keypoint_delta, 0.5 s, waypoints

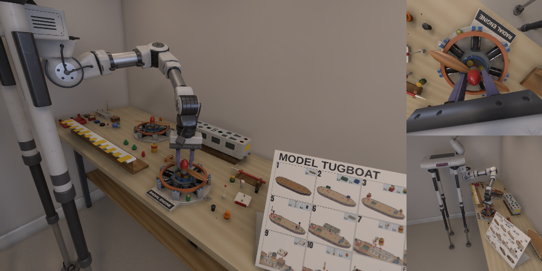R -37 403 622, 0 100 -1, -100 0 -9, 36. Base. Camera 501, 3 41 91, 100 -8 0

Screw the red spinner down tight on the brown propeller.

R500500500485500490516500510 B500500500
